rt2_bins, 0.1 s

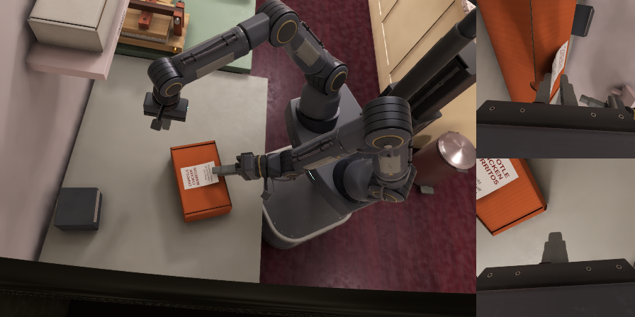R 615 -199 151, 4 -1 -100, 87 -48 4, 0. L 515 -31 91, 85 -36 -39, 40 -6 92, 14. Base. Camera 743 281 1027, -29 -32 -90, -90 40 15

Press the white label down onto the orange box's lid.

0 128 128 128 128 128 128 254 129 128 128 128 128 128 222 128 128 128
